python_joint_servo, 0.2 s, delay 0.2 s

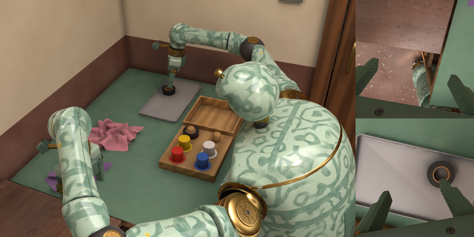R joints 127 52 -107 62 135 -96 8, 676 -429 102, 19 11 -98, 50 -87 0, 76. L joints 146 59 -100 103 164 -135 96, 502 317 224, 0 0 -100, 0 -100 0, 110. Torso joints 139. Base. Camera -40 808 955, 39 -70 -59, -88 -47 -3
right.servo_j([2.216, 0.900, -1.875, 1.083, 2.352, -1.671, 0.136])
right.gripper.move(0.076)
left.servo_j([2.551, 1.026, -1.751, 1.796, 2.858, -2.357, 1.679])
left.gripper.move(0.110)
torso.move(0.139)
base.move(0.000, 0.000, 0.000)

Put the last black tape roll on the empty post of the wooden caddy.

right.servo_j([2.134, 0.776, -1.831, 0.725, 2.377, -1.656, 0.025])
left.servo_j([2.553, 1.026, -1.752, 1.795, 2.861, -2.358, 1.680])
